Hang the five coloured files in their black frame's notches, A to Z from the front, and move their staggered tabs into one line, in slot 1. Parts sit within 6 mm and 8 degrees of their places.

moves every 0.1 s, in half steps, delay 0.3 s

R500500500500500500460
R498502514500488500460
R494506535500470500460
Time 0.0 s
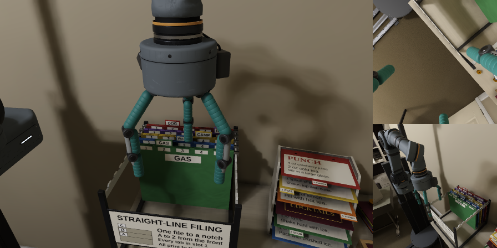C529 R497565333500600500515500599128e440475332

R489512566500448500460
R485518592500424500460
R484522609500410500460
R484524614500406500460
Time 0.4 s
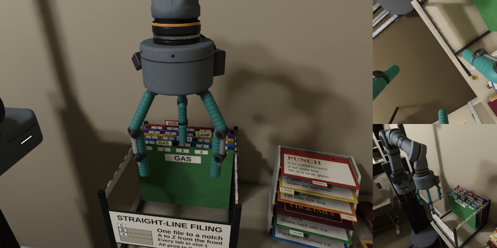C529 R496566338500600500500500600111e440475333

R482526613500404500460
R482530613502404501460
R482534613502404501460
R483536611500404500466
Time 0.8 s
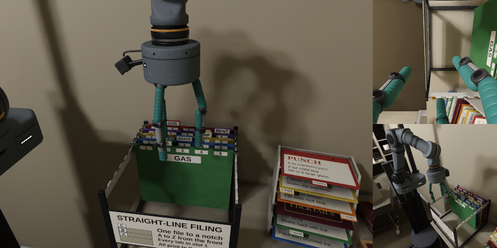C529 R492571361501600500438501579075e440475343

R483540607500406500500
R484546603502408501500
R487546584502420501500
R490540557502440501500
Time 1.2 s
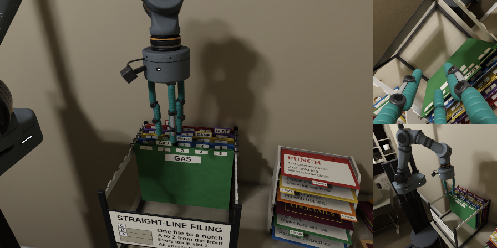C529 R488579385500600499402500518039e442478356

R495524533502464501500
R499510511
hold
hold
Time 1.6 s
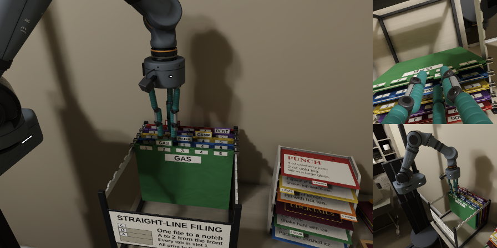C529 R485588401499600499406499466028e446483368

R500502500
R499520506501502498500
R498542510
R498554508
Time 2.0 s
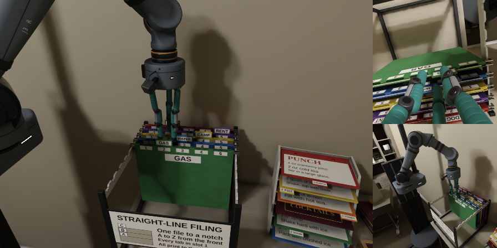C529 R485589402500600500407499463028e447483369

R501558503
R501554498
R501544498500500500488
R500524500
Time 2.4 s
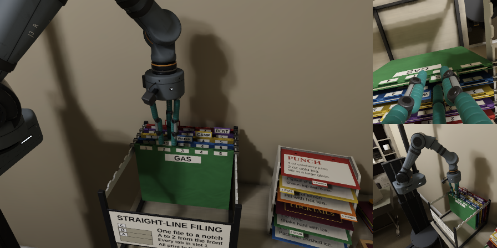C529 R485598404500600500407500464028e449486372

R499508502501502498500
hold
R500502500
R500502500500500500492
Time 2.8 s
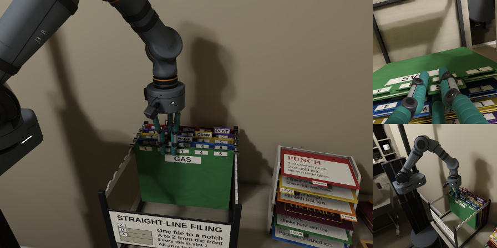C529 R485605403500600500407500464021e453491375

R500498500
R501486498
R500472491
R493466459
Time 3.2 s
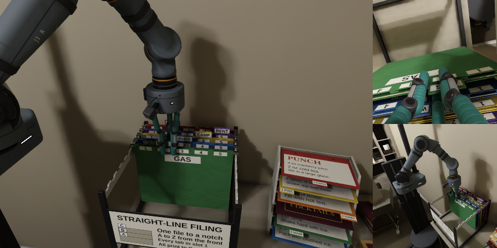C529 R485605403501600500407501464021e452490375

R484470422
R480486398
R481502396
R484516417
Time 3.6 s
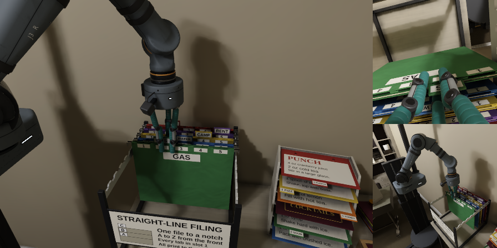C529 R484600398501600500407501464020e450487371

R489522444
R493516472
hold
R500498500
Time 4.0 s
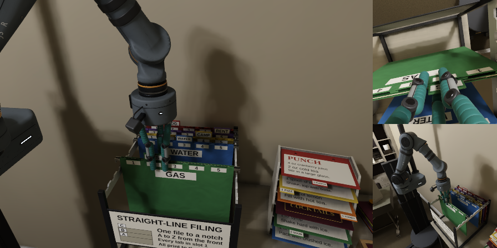C529 R480601378501600501407501464020e447483357

hold
R500502500
R503518499
R504532500501500498510
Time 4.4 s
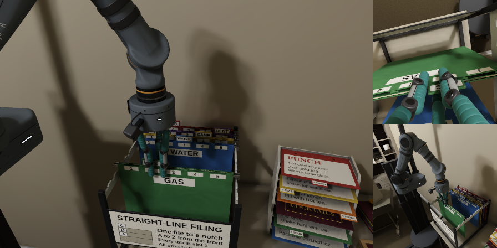C529 R480602376500600500407500465020e447483355

R504524500501500498507
hold
hold
R500496500
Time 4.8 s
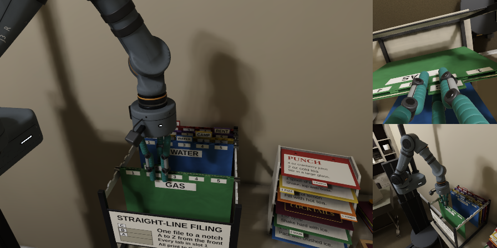C529 R481607376501600500407501465023e449485356

R500486500
R500470500
R500450500
R502436505
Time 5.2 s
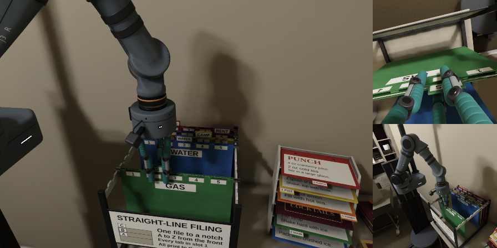C529 R481606376501600500407501464028e450485356

R516438532
R531452561
R542476584499500502500
R546494595
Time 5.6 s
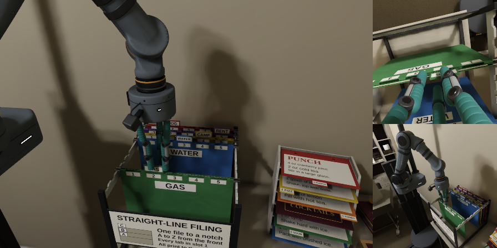C529 R481595377502600501407502464028e445481354

R546504595499500502500
R543506591
R536510574
R527510555
